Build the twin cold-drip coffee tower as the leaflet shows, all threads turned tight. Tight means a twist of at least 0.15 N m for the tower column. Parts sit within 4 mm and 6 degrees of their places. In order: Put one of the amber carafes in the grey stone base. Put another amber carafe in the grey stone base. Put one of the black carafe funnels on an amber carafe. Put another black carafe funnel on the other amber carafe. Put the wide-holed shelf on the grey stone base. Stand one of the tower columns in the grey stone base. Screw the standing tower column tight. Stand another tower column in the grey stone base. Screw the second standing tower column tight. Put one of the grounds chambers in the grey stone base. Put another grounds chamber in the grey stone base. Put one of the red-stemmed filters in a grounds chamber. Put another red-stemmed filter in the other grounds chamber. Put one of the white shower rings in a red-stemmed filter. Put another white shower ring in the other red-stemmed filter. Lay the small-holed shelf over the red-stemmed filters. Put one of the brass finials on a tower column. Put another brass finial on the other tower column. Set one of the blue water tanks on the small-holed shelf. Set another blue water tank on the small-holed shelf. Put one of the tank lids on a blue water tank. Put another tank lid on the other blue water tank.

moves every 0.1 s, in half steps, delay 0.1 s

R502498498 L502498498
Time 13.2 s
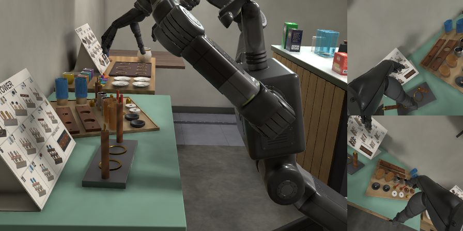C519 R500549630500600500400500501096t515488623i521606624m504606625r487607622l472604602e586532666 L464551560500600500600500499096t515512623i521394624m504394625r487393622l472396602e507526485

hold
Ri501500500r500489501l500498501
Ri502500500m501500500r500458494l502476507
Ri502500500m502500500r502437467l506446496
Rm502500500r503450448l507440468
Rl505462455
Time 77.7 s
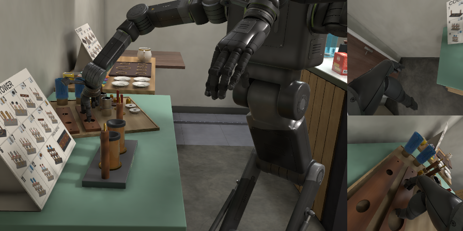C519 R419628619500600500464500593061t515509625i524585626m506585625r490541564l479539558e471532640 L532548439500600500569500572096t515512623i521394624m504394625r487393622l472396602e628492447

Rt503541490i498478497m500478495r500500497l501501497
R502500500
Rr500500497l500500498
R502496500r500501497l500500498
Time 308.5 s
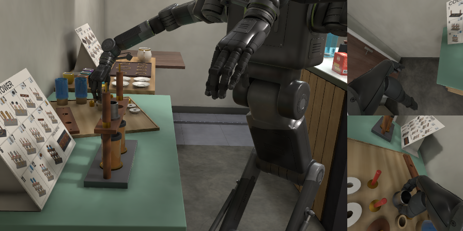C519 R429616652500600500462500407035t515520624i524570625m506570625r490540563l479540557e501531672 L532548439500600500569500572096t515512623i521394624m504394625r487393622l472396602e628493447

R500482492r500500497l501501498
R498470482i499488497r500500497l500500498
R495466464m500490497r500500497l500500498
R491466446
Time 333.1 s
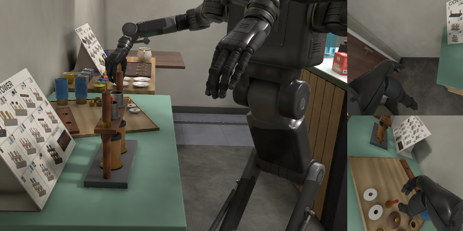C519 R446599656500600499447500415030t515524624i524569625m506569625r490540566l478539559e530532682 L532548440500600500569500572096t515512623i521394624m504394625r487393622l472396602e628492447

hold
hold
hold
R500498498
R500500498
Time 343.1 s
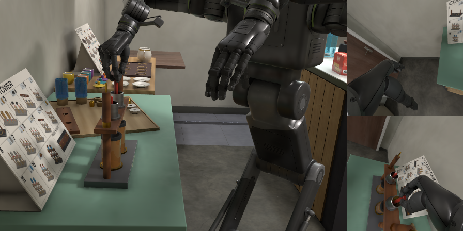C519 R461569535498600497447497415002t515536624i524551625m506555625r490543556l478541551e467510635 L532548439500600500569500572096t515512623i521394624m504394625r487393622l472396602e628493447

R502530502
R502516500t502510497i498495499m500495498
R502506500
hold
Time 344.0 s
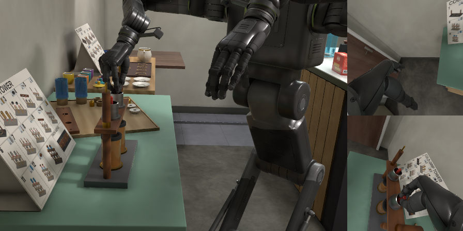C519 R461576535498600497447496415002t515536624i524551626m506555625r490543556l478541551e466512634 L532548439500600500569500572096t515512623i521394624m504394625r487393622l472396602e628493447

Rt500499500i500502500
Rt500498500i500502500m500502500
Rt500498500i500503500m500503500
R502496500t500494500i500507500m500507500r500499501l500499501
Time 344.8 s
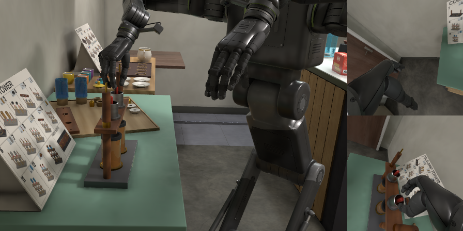C519 R461570535498600497447496415035t514520624i524570625m506571625r490542559l478540553e467511635 L532548439500600500569500572096t515512623i521394624m504394625r487393622l472396602e628493447

R502412516i500513500m501512500
R505428532502502500500t500495500l501499504
R505450552r500500502l500500502
R503468568500504498500t500501500m500501500
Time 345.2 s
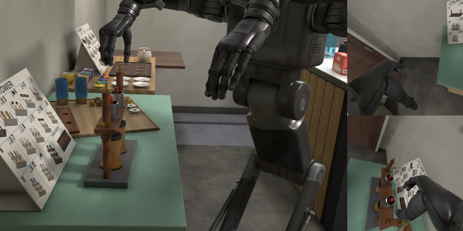C519 R462553539498600497446497416064t515506624i524586626m507585626r490540565l479539559e469508639 L532548439500600500569500572096t515512623i521394624m504394625r487393622l472396602e628493447

R505482576500504498500
R506490580502504500500
R504494586502504500500
R506498594
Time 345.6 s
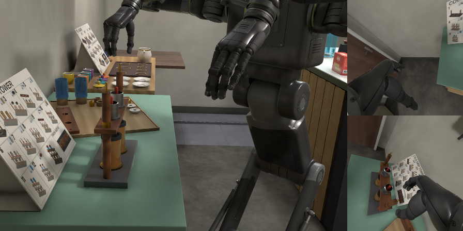C519 R462550556498600498444497417064t515507624i524586626m507586626r490540566l478539559e478513654 L532548439500600500569500572096t515512623i521394624m504394625r487393622l472396602e628493447

R506500600502504500500e583550574
R506506604502506500500e593560570
R506516604
R506530602502504498500
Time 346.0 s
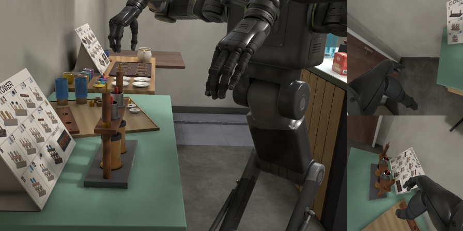C519 R463551578498600498441497419064t515507624i524586626m507586626r490540566l478539559e496523670 L532548439500600500569500572096t515512623i521394624m504394625r487393622l472396602e628493447

R504542596502504498500
R504552590502504498500e607542530
R504564584502504500500e600536518
R503572576502504500500e592526512
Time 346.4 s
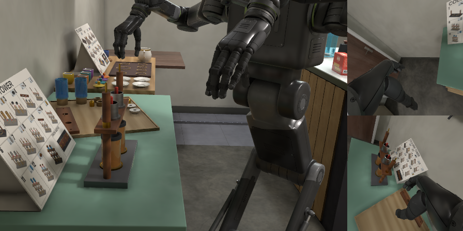C519 R464561599499600498439498421064t515507624i524586626m507586626r490540566l478539559e520533679 L532548439500600500569500572096t515512623i521394624m504394625r487393622l472396602e628493447

R503576572502504500500e584522506
R503578568e574500507
R503580568500504498500e558466511
R503580568e538442513
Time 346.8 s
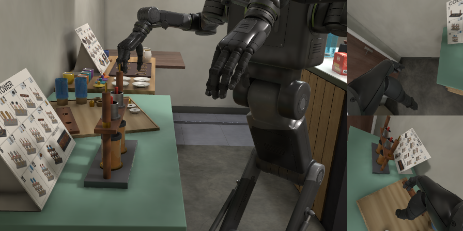C519 R464578615499600499437499422064t515507624i524586626m507586625r490540566l478539559e538537681 L532548439500600500569500572096t515512623i521394624m504394625r487393622l472396602e628493447

R501580570502504500500e526438513
R501578570e510442510
R501580570502504500500e496456506
R501580568e488470504
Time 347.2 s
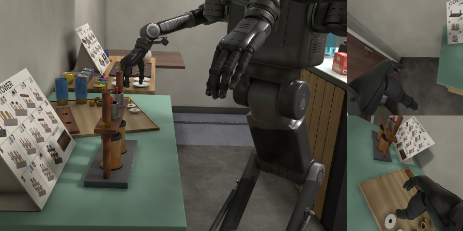C519 R465596631500600499435499424064t515507624i524586626m507586625r490540566l478539559e544524684 L532547439500600500569500572096t515512623i521394624m504394625r487393622l472396602e628493447

R503574562500504500500e484482502
R503568556e490504500
R501556538502502502500e498524498
R500544518e500532496
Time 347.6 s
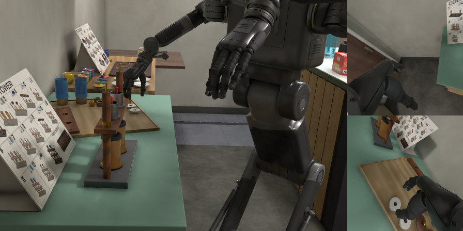C519 R466612644500600499433499426064t515507624i524586626m507586626r490540566l478539559e541522684 L532548440500600500569500572096t515512623i521394624m504394625r487393622l472396602e628493447

R500528504
R500516498
hold
hold
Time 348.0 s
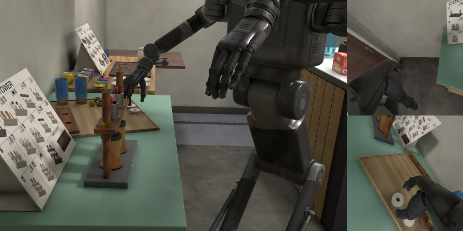C519 R465618645500600500433499426064t515507624i524586626m507586626r490540566l478539559e541527684 L532548440500600500569500572096t515512623i521394624m504394625r487393622l472396602e628493447

hold
R500498498
hold
R498498496
hold
R498498496
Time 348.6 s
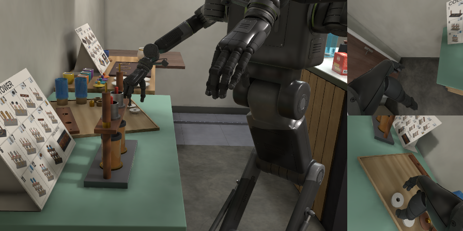C519 R465618645499600500433499426064t515507624i524586626m507586626r490540566l478539559e541527684 L532548440500600500569500572096t515512623i521394624m504394625r487393622l472396602e628493447

hold
hold
R500514498
R500528498
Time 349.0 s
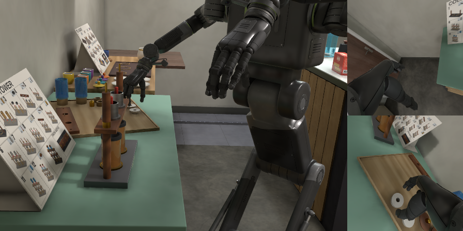C519 R465618645499600500433499426064t515507624i524586626m507586625r490540566l478539559e540527684 L532548440500600500569500572096t515512623i521394624m504394625r487393622l472396602e628493447

R500534498
R500532498
R500524498
R500514496
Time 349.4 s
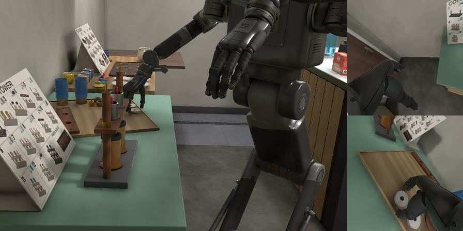C519 R465626645500600500433499426064t515507624i524586626m507586626r490540566l478539559e539532683 L532548440500600500569500572096t515512623i521394624m504394625r487393622l472396602e628493447

hold
hold
hold
Rt500503500i500498500m500497500
Rt500506500i500495500m500495500
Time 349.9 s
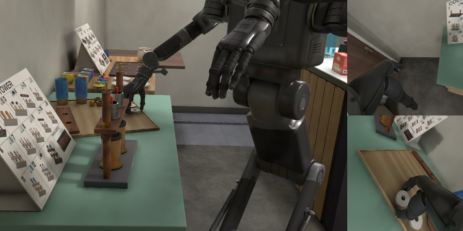C519 R465627645500600500433500426064t515507624i524586626m507586626r490540566l478539559e539533682 L532548440500600500569500572096t515512623i521394624m504394625r487393622l472396602e628493447

R500500498m500495500
Rt500506500i500495500m500495500
Rt500505500i500495500m500495500
Rt500505500i500495500m500495500
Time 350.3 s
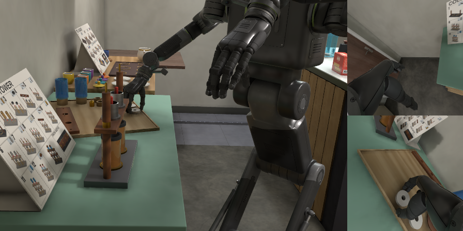C519 R465627645500600500433500426055t515510624i524580626m507580626r490540566l478539559e539533682 L533548440500600500569500572096t515512623i521394624m504394625r487393622l472396602e628493447

Rt500505500i500495500m500494500
R500500498500500500500t500505500i500495500m500495500
Rt500505500i500494500m500494500
Rt501505500i500494500m500494500
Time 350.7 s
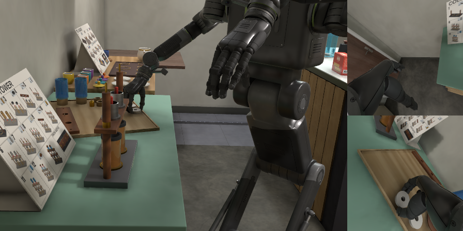C519 R465627645500600500433500426046t514512624i524574626m507573626r490540566l478539559e539533682 L533548440500600500569500572096t515512623i521394624m504394625r487393622l472396602e628493447

Rt501506500i500494500m500494500
Rt501501500i500497500m500499500
Rt501507499i499498499m500498498
Rt501513499i499496499m500496498r500500497l501500497
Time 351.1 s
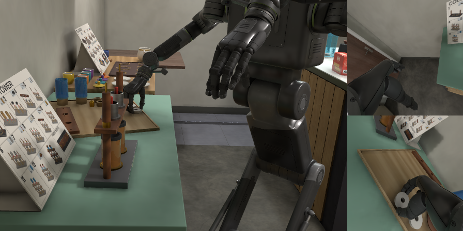C519 R465627645500600500433500426042t515512624i524569626m507569626r490540566l478539559e539533682 L532548440500600500569500572096t515512623i521394624m504394625r487393622l472396602e628493447

R500496496t501518498i499494498m499494498
R498482492r500500497
R494466488i499491498m500492498r500500497l501500498
R486450474t500511499i499493499m500493498l501500498
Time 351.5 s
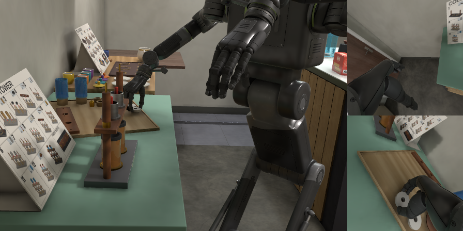C519 R465625644500600500433500426040t515515624i524570625m506569625r490540563l479539557e539532683 L532548440500600500569500572096t515512623i521394624m504394625r487393622l472396602e628493447

R477438454r500500497l500500498
R471428441r500500497l500500498
R469422431m500494499l500500498
R469420425
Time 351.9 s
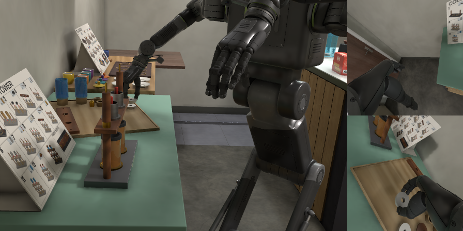C519 R460611635500600500433500426040t515514625i524569626m506568625r490540559l479539554e531520684 L532548440500600500569500573096t515512623i521394624m504394625r487393622l472396602e628493447

R469420425i500494499r500501498l500501498e452450489
R471422425e466474491
R472422421e468490491
R476426416m500494498r499501499l500501499
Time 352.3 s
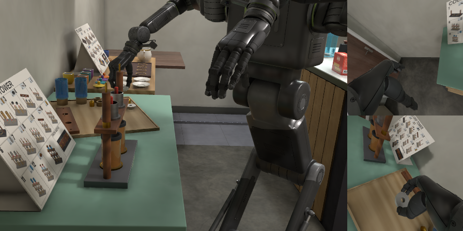C519 R453594619500600500433500426040t515514625i524569626m506569626r491541557l479540552e521509682 L532548439500600500569500572096t515512623i521394624m504394625r487393622l472396602e628492447

R480430414
R484436408
R488440404r500502499l500501500
R492444400
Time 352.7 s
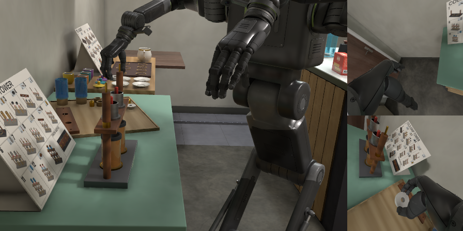C519 R449580600500600500433500426040t515514625i524569626m507569626r490541556l478541551e511509679 L532548439500600500569500573096t515512623i521394624m504394625r487393622l472396602e628493447

R494446398
R498448398
R498448398
R498448400
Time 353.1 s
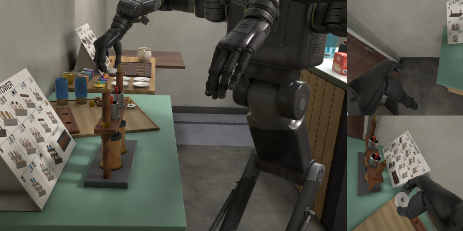C519 R448569578500600500433500426040t515514625i524569626m507569626r490543556l478542551e496512670 L532548439500600500569500573096t515512623i521394624m504394625r487393622l472396602e628493447

R498450400
R500452398
R504458396
R510466392e432498405
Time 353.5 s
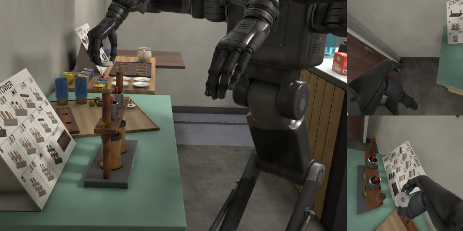C519 R447559557500600500433500426040t515514625i524569626m507569626r490543556l478542551e479514655 L532548439500600500569500572096t515512623i521394624m504394625r487393622l472396602e628493447

R516478392e440492401
R522492392e450496399
R530508395e458500397
R536518397e468506397
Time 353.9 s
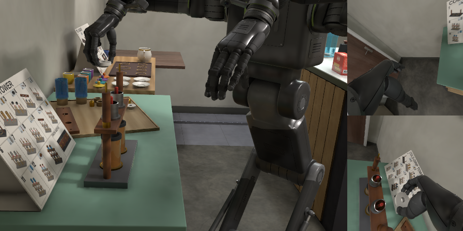C519 R451556533500600500433500426040t515514625i524569626m507569626r490543556l478542551e466514633 L532548439500600500569500572096t515512623i521394624m504394625r487393622l472396602e628492447

R538526403e476510402
R536528415
R533530429t501514498
R523530450t501512499
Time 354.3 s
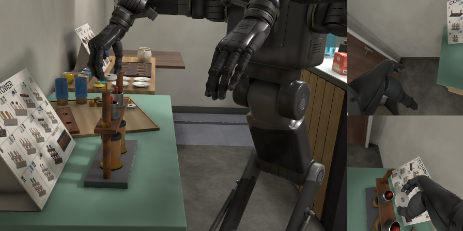C519 R458562513500600501433500426040t515514625i524569626m507569626r490543556l478542551e460515611 L532548439500600500569500572096t515512623i521394624m504394625r487393622l472396602e628493447

R513532472
R506524490
R504514500
R502506502
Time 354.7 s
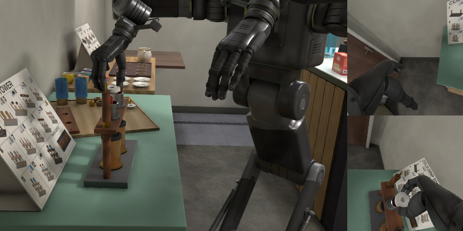C519 R461568507500600500433500426040t515514625i524569626m507568626r490543556l478542551e460519603 L532548439500600500569500572096t515512623i521394624m504394625r487393622l472396602e628493447

hold
hold
hold
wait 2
R502496506
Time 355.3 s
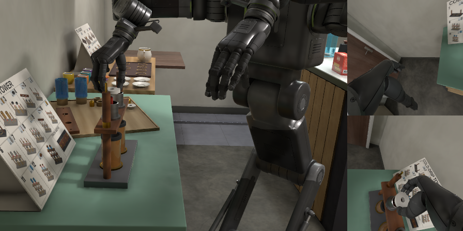C519 R461569507500600500433500426040t515514625i524569626m507568626r490543556l478542551e460519603 L532548439500600500569500573096t515512623i521394624m504394625r487393622l472396602e628493447

hold
hold
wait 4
R500504498
R498510496
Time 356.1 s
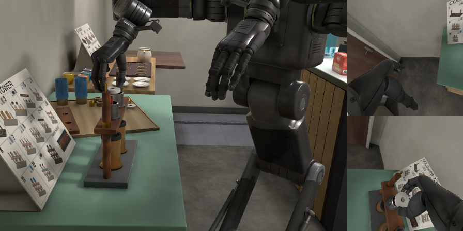C519 R461568507500600500433500426040t515514625i524569626m507568626r490543556l478542551e460519604 L532548439500600500569500572096t515512623i521394624m504394625r487393622l472396602e628493447

R498516496
R498520498
R500524502
R502524502
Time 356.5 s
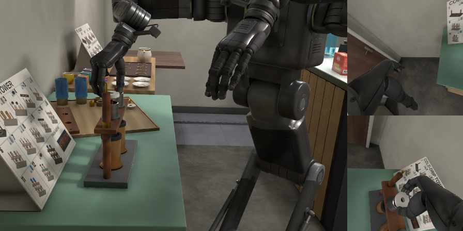C519 R460572506500600500433500426040t515514625i524569626m507568626r490543556l478542551e460521603 L532548439500600500569500572096t515512623i521394624m504394625r487393622l472396602e628493447

R502520502
R502510502
R502504502
hold
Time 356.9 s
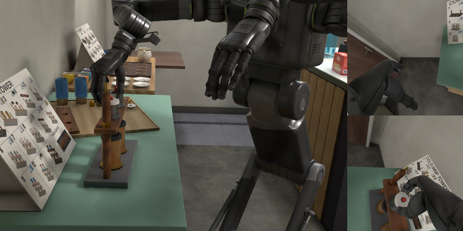C519 R460576506500600500433500426040t515514625i524569626m507568626r490543556l478542551e460523603 L532548439500600500569500572096t515512623i521394624m504394625r487393622l472396602e628493447

Rt501513498i498494498
Rt501515498i498493498
Rt501512499i499495499m500495498
Rt500504500i500498500m500498500
Rt500499500i501500500m500501500
Rt500499500i501501500m500501500
Rt500498500i500502500m500502500
Rt500498500i500503500m500502500
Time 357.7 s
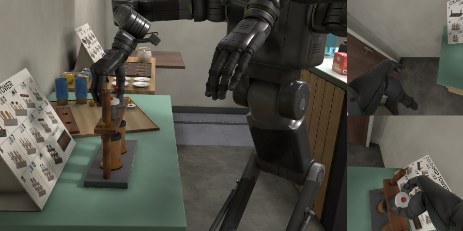C519 R460577506500600500433500426043t515512625i525570626m507570626r490543556l478542551e460523603 L532548439500600500569500573096t515512623i521394624m504394625r487393622l472396602e628493447

R502494502t500495500i500507500m500507500r500499501l500499501
R500480502t500491500i500514500m500514500r500499502l500500503
R498464506i499513500m500514500r500498506l500499504
R494454518t501498499m500509499r500499504l501498506e498474518
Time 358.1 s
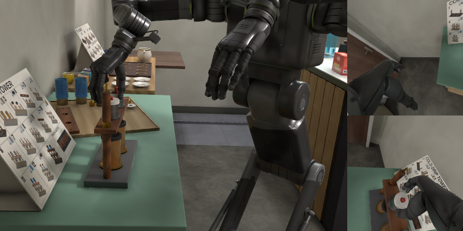C519 R460574507500600500433500426061t514505625i524581626m507581626r490542557l478542553e460523603 L532548439500600500569500572096t515512623i521394624m504394625r487393622l472396602e628493447

R489452536t501502499r500497504
R479454558t500503500r500498503l500500502
R471456577r500499503l500500502
R468456589
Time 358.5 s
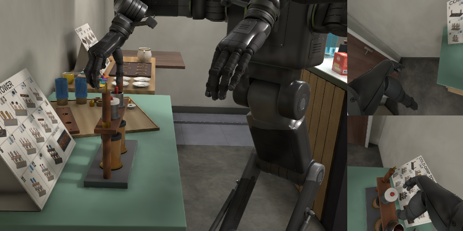C519 R457565516500600500433500426065t515506624i524586626m507587625r490539563l478540558e460518611 L532548439500600500569500572096t515512623i521394624m504394625r487393622l472396602e628492447

R468458593t500501500
R468462597r500501501
R472470599r500501501
R478482600r500501501
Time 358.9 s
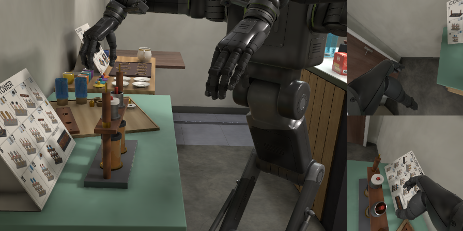C519 R449557536500600500433500426064t515507624i524586626m507587625r490540565l478540559e465515631 L532548439500600500569500572096t515512623i521394624m504394625r487393622l472396602e628493447

R482492604r500500501
R488506606r500500501
R492516606
R496526602l501499500
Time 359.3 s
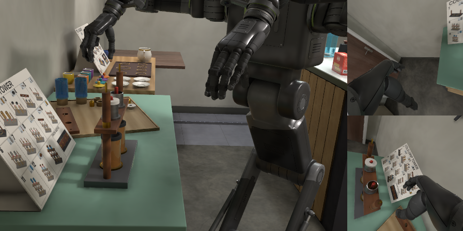C519 R445557559500600500433500426064t515507624i524586626m507587625r490540566l478540559e476514652 L532548439500600500569500572096t515512623i521394624m504394625r487393622l472396602e628493447

R500532600e573498577
R502534600e579500568
R502534600
R502536598
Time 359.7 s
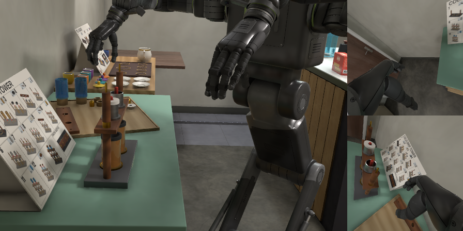C519 R445564581500600500433500426064t515507624i524586626m507587625r490540566l479539559e493513668 L532548439500600500569500572096t515512623i521394624m504394625r487393622l472396602e628493447

R500536600
R500536600
R502536600e569500529
R506540596e562506523
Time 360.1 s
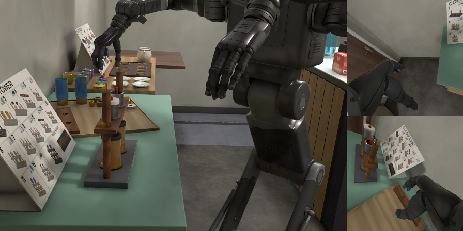C519 R445572603500600500433500426064t515507624i524586626m507587625r490540566l479539559e509511678 L532548439500600500569500572096t515512623i521394624m504394625r487393622l472396602e628493447

R508544594e558504519
R512548592e554508515
R516550590e554520513
R520556588
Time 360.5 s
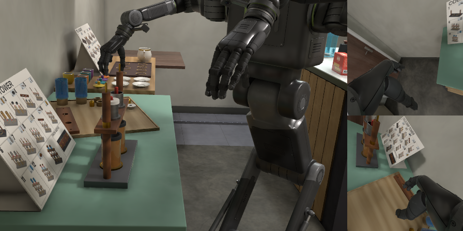C519 R446582623500600500433500426064t515507624i524586626m507587625r490540566l479539559e522512682 L532548440500600500569500572096t515512623i521394624m504394625r487393622l472396602e628492447

R524558584
R526560580
R527564577
R529566575
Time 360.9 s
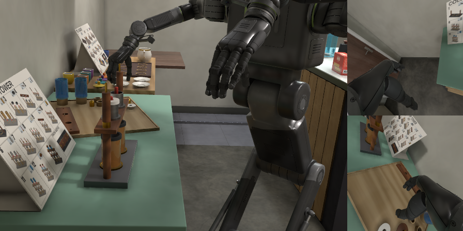C519 R451596642500600500433500426064t515507624i524586626m507587625r490540566l479539559e533519684 L532548440500600500569500573096t515512623i521394624m504394625r487393622l472396602e628493447

R529564573
R527560565
R523556556
R515548538
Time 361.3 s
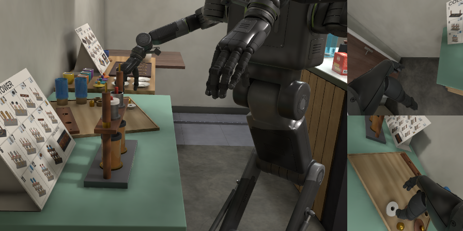C519 R457610657500600500433499426064t515507624i524586626m507587625r490540566l479539559e541529683 L532548440500600500569500572096t515512623i521394624m504394625r487393622l472396602e628493447

R508538520
R502526506
R500514500
hold
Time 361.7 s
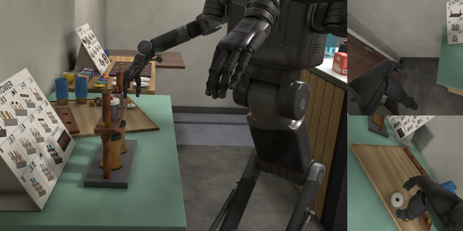C519 R459618662500600500433500426064t515507624i524586626m507587625r490540566l479539559e542535682 L532548440500600500569500573096t515512623i521394624m504394625r487393622l472396602e628493447

R500498498
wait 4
R498498494
hold
hold
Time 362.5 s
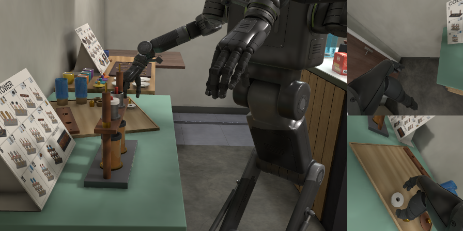C519 R459618662500600500433500426064t515507624i524586626m507587625r490540566l479539559e542536682 L532548440500600500569500572096t515512623i521394624m504394625r487393622l472396602e628493447

R500498496
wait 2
R500508496
R500524496
R500532498
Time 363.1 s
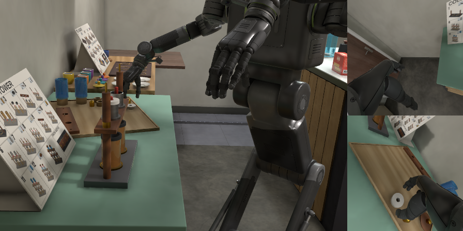C519 R459619661500600500433500426064t515507624i524586626m507587625r490540566l479539559e541536682 L532548440500600500569500572096t515512623i521394624m504394625r487393622l472396602e628493447

R500532498
R500526498
R500516496
R500506498
